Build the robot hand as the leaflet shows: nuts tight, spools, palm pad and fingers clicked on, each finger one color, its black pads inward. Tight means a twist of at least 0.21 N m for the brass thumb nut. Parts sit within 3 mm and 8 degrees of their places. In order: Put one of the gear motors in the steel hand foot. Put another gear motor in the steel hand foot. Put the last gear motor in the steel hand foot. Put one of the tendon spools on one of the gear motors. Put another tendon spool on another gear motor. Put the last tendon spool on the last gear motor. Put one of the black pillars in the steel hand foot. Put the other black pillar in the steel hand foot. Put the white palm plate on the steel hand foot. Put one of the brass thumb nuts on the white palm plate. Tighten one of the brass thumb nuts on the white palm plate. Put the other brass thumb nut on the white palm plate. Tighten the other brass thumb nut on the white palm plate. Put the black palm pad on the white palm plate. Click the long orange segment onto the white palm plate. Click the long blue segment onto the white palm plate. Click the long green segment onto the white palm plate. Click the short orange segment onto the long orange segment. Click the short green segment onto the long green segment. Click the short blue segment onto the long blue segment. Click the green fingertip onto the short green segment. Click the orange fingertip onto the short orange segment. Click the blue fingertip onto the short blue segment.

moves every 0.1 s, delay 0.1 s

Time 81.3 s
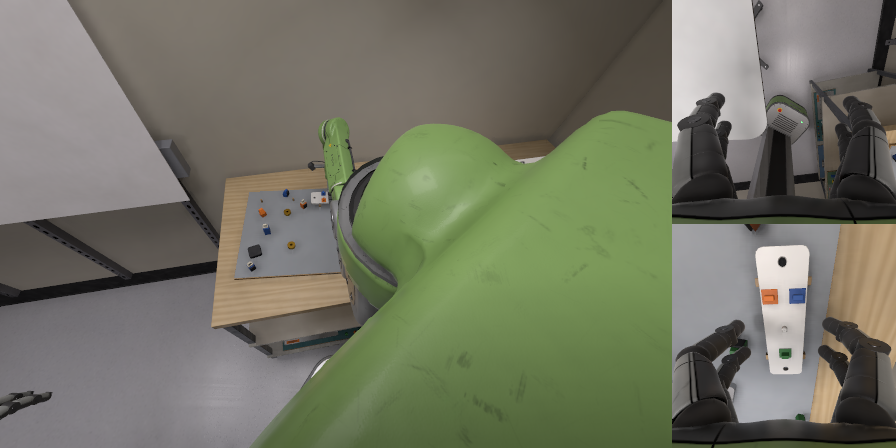C555 R497677414500600499493501600086t518449646i518551647m482551647r482450646e508620338 L354643232500600500504500600126t518574647i518426647m482426647r482574647e423608209 E444555

R500501499t500505500i500498500m500497500r500503500
R500511499t500511500i500492500m500492500r500509500
R500520499501499500500t500513500i500489500m500488500r500512500
R501519499i500489500m500488500r500512500
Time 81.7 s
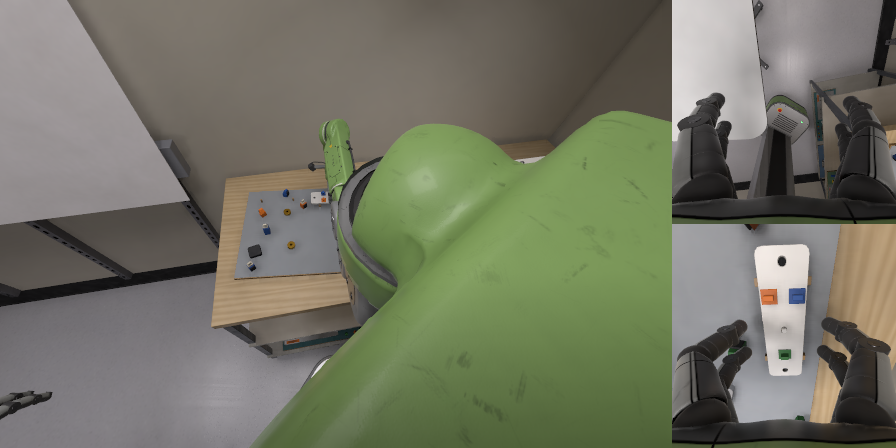C555 R497680414500600499493501600074t518456647i518546647m482546647r482455646e508620338 L354643232500600500504500600126t518574647i518426647m482426647r482574647e423608209 E444555

R501513499i500488500m500488500r500512500
R501506499t500504500i500490500m500495500r500505500
R501503498t500504500i500495500m500495500r500500501
Rt500501500i500500499m500501500r500499500
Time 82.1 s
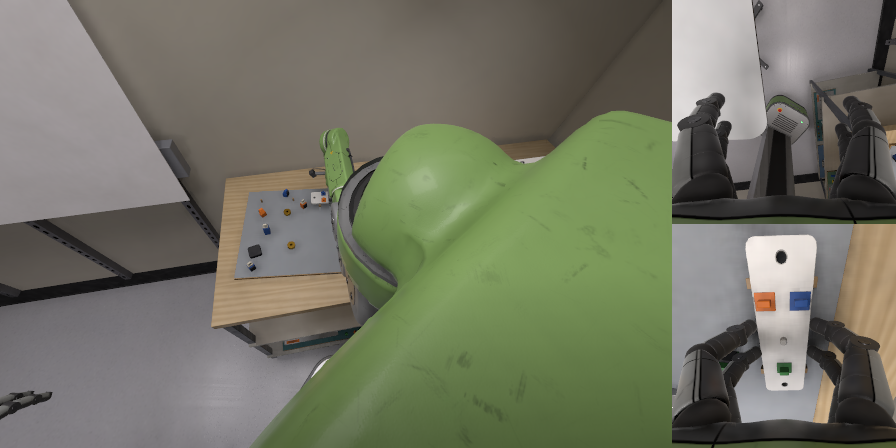C555 R497685414500600500493500600055t518463647i518535647m482535647r482464647e508621338 L354643232500600500504500600126t518574647i518426647m482426647r482574647e423608209 E444555

Rt500506499i500490498m500490498r500511498
Rt500513497i500479495m500480495r500521495
Rt500518496i500472492m500472492r500527493
Rm500473493
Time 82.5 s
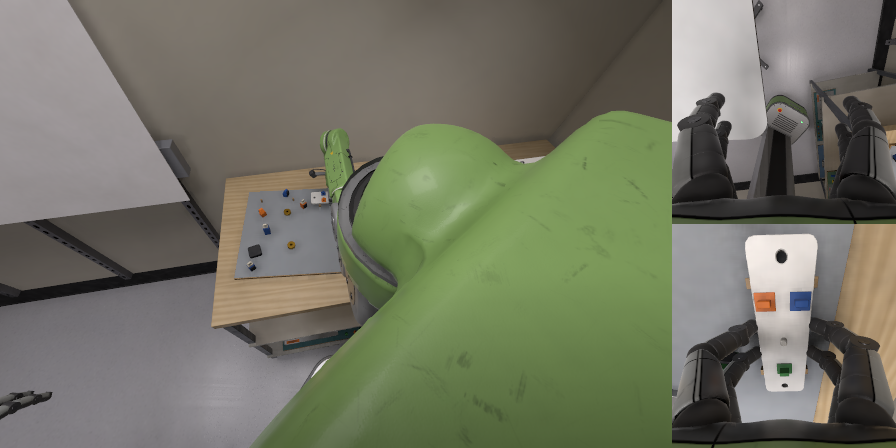C555 R497685414500600500492500600052t518465646i518534646m482534646r482465646e508621337 L354643232500600500504500600126t518574647i518426647m482426647r482574647e423608209 E444555

Ri500473493m500474493
R500498498
R500492498
R502485498
R509481495501502500500
